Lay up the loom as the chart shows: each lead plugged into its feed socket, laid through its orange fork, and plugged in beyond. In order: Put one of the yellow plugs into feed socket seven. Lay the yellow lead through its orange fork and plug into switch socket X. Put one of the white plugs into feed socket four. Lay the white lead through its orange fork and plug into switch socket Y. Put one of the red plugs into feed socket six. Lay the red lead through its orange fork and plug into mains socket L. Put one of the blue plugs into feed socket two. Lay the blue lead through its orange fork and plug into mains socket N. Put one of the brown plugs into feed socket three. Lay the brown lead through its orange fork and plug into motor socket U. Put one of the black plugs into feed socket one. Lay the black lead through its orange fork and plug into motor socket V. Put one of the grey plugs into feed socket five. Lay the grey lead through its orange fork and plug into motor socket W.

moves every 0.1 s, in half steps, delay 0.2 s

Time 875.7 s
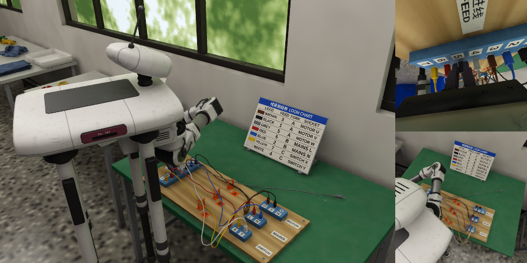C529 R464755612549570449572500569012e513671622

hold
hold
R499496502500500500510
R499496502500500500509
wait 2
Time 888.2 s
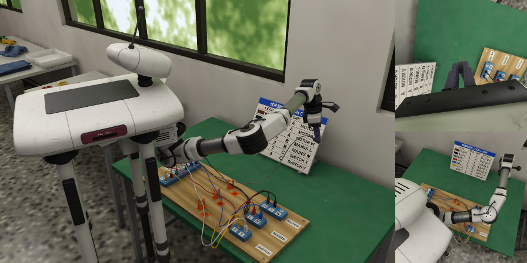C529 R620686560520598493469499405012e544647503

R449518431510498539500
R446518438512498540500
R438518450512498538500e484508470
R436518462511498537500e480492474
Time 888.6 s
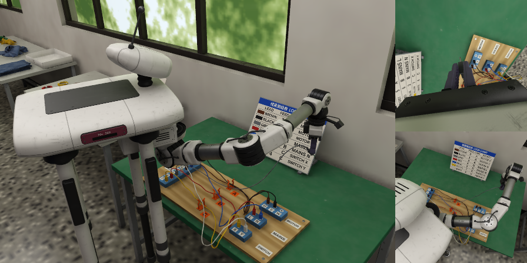C529 R610691546496600501470499405012e540653494

R430518480511498537500e482492480
R431522495511500537500e486494486
R435532505511500535500e491498490
R441540512510500532500e498514490
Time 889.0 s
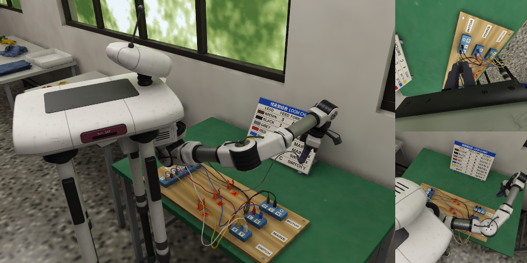C529 R597694538470595509471500404012e537653489

R451554514507500529500e500518494
R462566512506498526500e507524499
R476578505506498522500e513534501
R487588499508500518500e515530506
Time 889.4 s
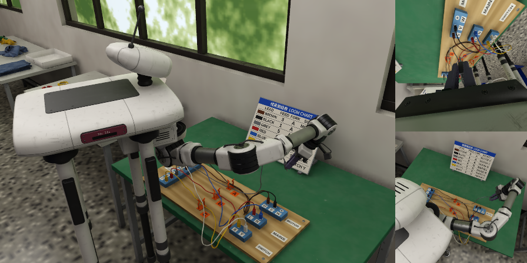C529 R585703540449584515471500404012e535655486

R498596495506500516500e520540510
R506600492504500512500e521556511
R509598489502500510500e521564511
R509590489501500507500e515558511
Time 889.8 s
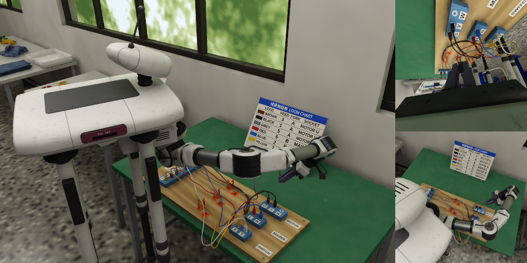C529 R581723540435574519472500404012e540665488

R508576490500500504500e512546512
R508562492
R507544494500500500500
R504528495
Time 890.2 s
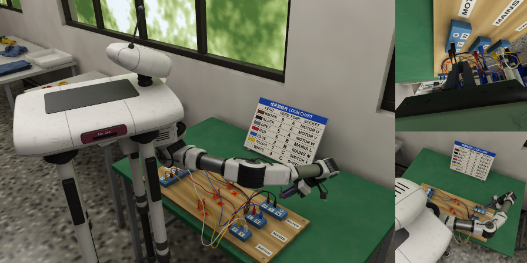C529 R583741538432570520472500404012e543676491

hold
hold
R500500500
hold
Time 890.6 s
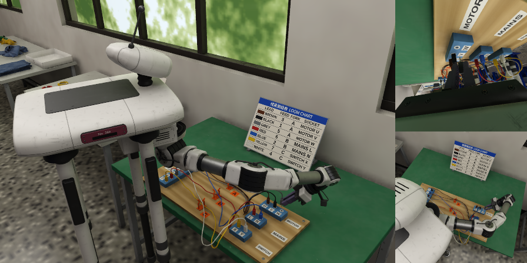C529 R584746537432570520472500404012e543678491

hold
R502506501
R504514502
R506524502
R506528502
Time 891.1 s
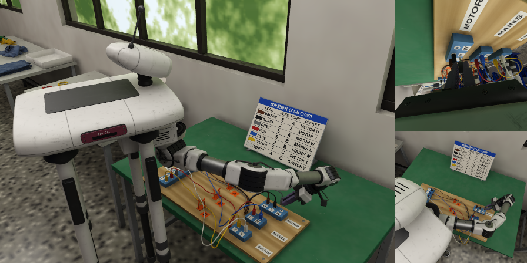C529 R584747537432570520472500404012e544679492

R502530501
R500526500
R501524498
R501526498
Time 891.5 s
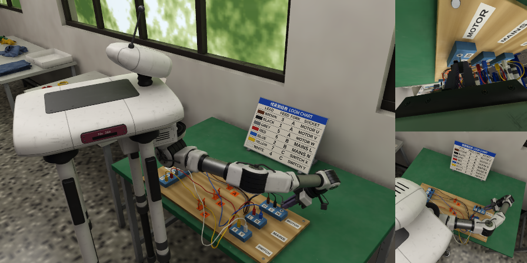C529 R585752537432570520472500404012e545682493

R501526498
R501524498
hold
hold
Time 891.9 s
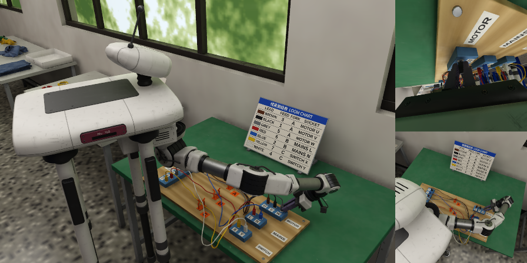C529 R584755537431570520472500404012e545684494

R501508498
R501504498
R501500498
R501496498
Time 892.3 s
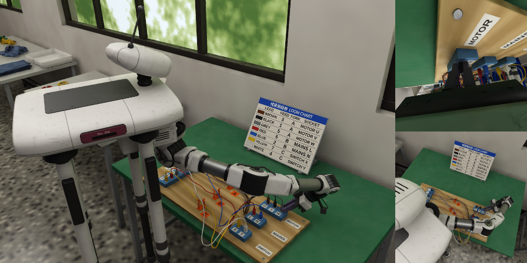C529 R584756537431569520472500404012e545685494

hold
hold
R501496498500500500510
R501496498500500500509
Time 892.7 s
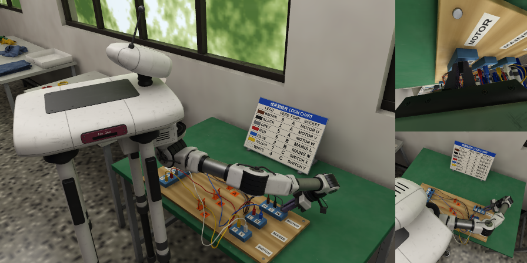C529 R584756537432570520472500404012e545684494

hold
hold
hold
hold
R502496501
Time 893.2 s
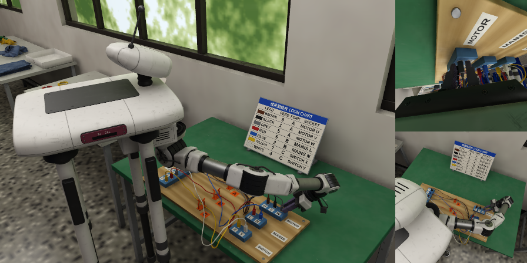C529 R585755537432570520472500404021e545683493

R507486499
R517470496
R524452495
R526432494
R523418492e509450515
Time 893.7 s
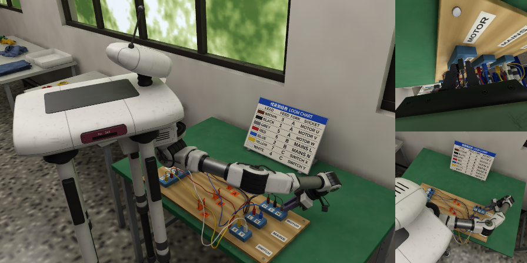C529 R586752537432570520472500404021e545682494

R515406495500500500540e504432512
R507394499500500500540e497426507
R502392501500500500540e492424508
R500400500500500500540e492430510
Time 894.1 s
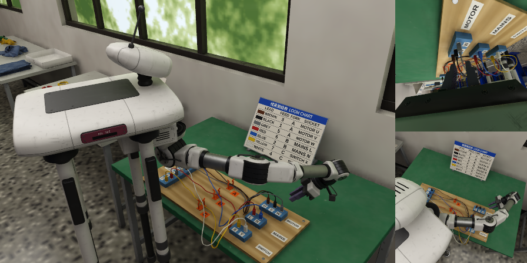C529 R591736535432570520472500404021e547672497

R500420500499500502540
R500446500499500502540
R500470500500500500540
R500488500500500500538
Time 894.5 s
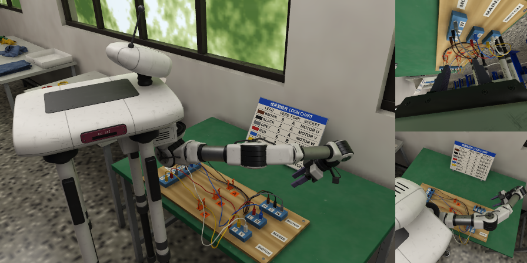C529 R591715535432571520472500404058e545658498

hold
hold
hold
hold
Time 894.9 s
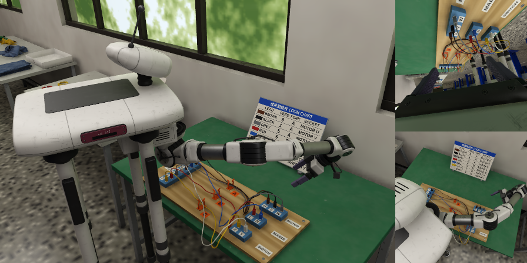C529 R591711535432571520472500404110e545657499

hold
hold
hold
hold
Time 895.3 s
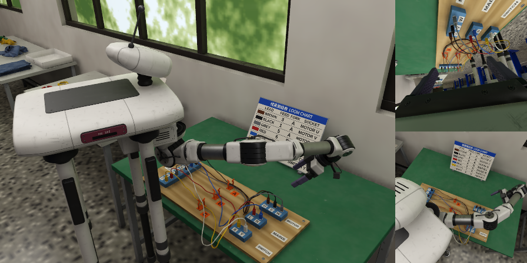C529 R591711535432571520472500404110e545657499

hold
hold
hold
hold
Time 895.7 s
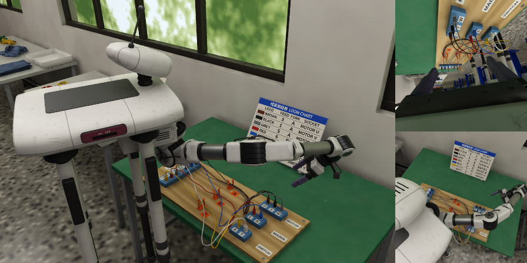C529 R591711535432571520472500404110e545657499

done
